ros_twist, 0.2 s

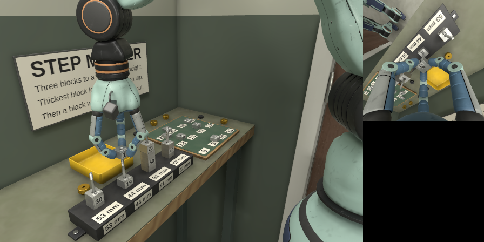R 378 183 105, 0 0 -100, 97 26 0, 24, tips 0 -20 146, 17 10 146, -17 10 146. Base. Camera 12 482 354, 54 -75 -38, -82 -58 -1

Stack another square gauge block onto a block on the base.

twist: {linear: {x: -0.001, y: 0.000, z: -0.012}, angular: {x: 0.00, y: 0.00, z: 0.04}}
gripper: {position: 0.010}
thumb: {thumb_x: 0.000, thumb_y: 0.000, thumb_z: 0.000}
index: {index_x: 0.000, index_y: 0.000, index_z: 0.000}
middle: {middle_x: 0.000, middle_y: 0.000, middle_z: 0.000}
cmd_vel: {linear: {x: 0.000, y: 0.000}, angular: {z: 0.00}}
